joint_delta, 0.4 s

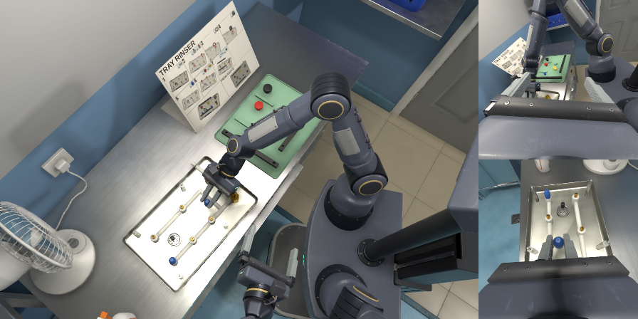R joints -13 34 -11 107 64 30 66, 531 -38 127, 36 64 -68, 87 -49 0, 21. L joints -16 -4 -18 111 48 85 52, 321 98 377, -9 -94 -34, -92 21 -34, 110. Torso joints 580. Camera 390 261 1217, 6 -39 -92, -98 -20 2

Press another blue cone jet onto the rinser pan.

R435601536411511457544479
